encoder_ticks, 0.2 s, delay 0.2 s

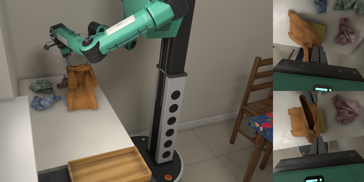R joints -10 19 -25 136 6 -108 33, 346 -182 993, 21 -1 -98, -1 -100 1, 2. L joints 57 -9 -83 69 67 -93 77, 463 -187 990, -22 1 -98, 0 -100 -1, 3. Torso joints 860. Base. Camera 680 1265 1633, -36 -79 -49, -92 38 7
1935,2261,1761,3596,2116,821,2420,2,2699,1945,1109,2835,2815,991,2921,3,860,0,0,2048

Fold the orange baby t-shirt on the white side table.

1936,2275,1790,3619,2143,801,2411,2,2712,1917,1113,2816,2816,978,2924,2,860,0,0,2048
